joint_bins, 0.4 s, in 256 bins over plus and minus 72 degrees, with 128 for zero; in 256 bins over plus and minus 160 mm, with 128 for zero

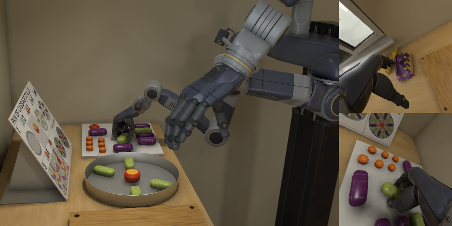R joints 68 20 -37 102 6 -80 11, 436 -469 31, 0 0 -100, 78 -62 1, 18, tips 15 23 124, 15 69 126, 6 43 74, -10 40 66, -22 39 59. L joints -7 105 62 66 -60 -101 -51, 580 379 387, 0 0 -100, -100 0 0, 96, tips 15 12 123, 21 -106 124, 4 -106 125, -13 -107 122, -28 -104 102. Torso joints 550. Base. Camera 945 1009 675, -41 -85 -32, -91 42 5

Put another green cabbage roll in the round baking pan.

128 128 128 128 128 128 128 3 129 134 127 130 121 126 128 128 126 128 128 126 128 128 126 128 128 128 128 128 128 128 255 128 128 128 128 128 128 128 128 128 128 128 128 128 128 128 128 128 128 128
